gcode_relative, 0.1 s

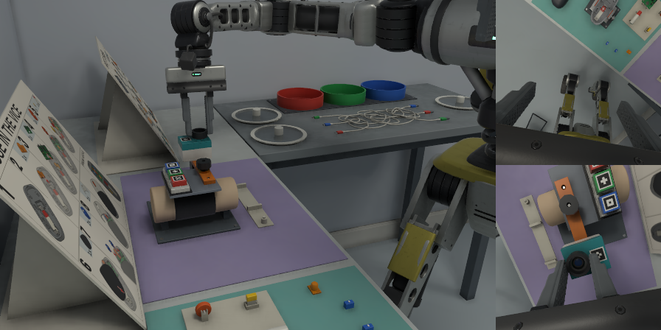R 395 -430 157, 9 15 -98, 87 -49 0, 30. L 382 131 391, 0 0 -100, 0 -100 0, 110. Base. Camera 888 267 454, -61 -68 -41, -74 67 -1

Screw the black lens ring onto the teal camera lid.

T1 G91 G1 X-0.4 Y0.0 Z-0.1 A0.0 B0.0 C-0.9 S25.7
